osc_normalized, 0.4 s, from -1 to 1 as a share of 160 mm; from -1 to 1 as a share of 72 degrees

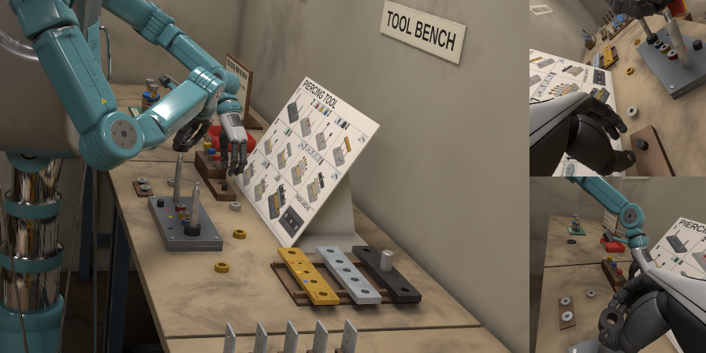R 327 35 994, -40 25 -88, 54 84 0, 29, tips 15 23 124, 24 67 125, 6 68 125. L 451 179 897, 0 0 -100, -47 89 0, 26, tips 15 -26 124, 24 -67 125, 7 -68 125. Base. Camera 325 -1789 1520, 10 95 -31, 99 -7 12

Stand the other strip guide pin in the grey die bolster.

[0.004, 0.001, -0.065, 0.000, 0.000, 0.000, 0.70, 0.000, 0.000, 0.000, 0.000, 0.000, 0.000, 0.000, 0.000, 0.000, -0.022, -0.020, -0.067, 0.000, 0.000, 0.000, 0.44, 0.000, 0.000, 0.000, 0.000, 0.000, 0.000, 0.000, 0.000, 0.000, 0.000, 0.000, 0.000]
